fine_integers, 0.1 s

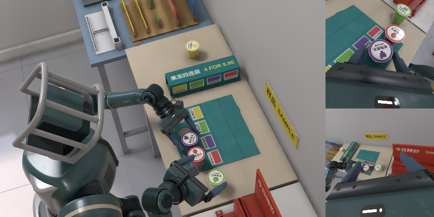R 394 -200 352, 75 43 -50, 46 -89 -7, 110. L 428 112 49, 38 -66 -64, -87 -50 0, 76. Base. Camera 195 -874 1594, 10 60 -80, 95 -29 -10
39412,-20019,35224,-24284,-5398,-13790,11000,42770,11240,4894,21785,-12622,10121,7620,0,0,0

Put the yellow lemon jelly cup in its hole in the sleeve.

39416,-20030,35218,-24286,-5396,-13787,11000,42728,13396,8694,22294,-12022,10358,7620,-14,13,1
